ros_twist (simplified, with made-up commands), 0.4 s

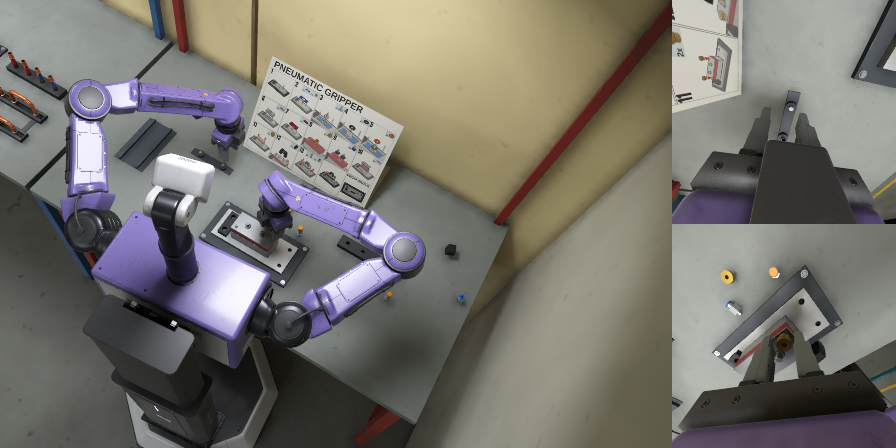R 337 -78 116, -1 0 -100, -58 -81 0, 29. L 518 156 84, 0 0 -100, -100 8 0, 38. Base. Camera -320 -342 1547, 46 8 -88, 40 -91 13

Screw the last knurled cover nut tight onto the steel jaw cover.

right_twist: {linear: {x: 0.022, y: -0.050, z: 0.091}, angular: {x: 0.00, y: 0.00, z: 0.14}}
right_gripper: {position: 0.037}
left_twist: {linear: {x: -0.050, y: -0.201, z: -0.008}, angular: {x: 0.00, y: 0.00, z: 1.31}}
left_gripper: {position: 0.038}
cmd_vel: {linear: {x: 0.000, y: 0.000}, angular: {z: 0.000}}
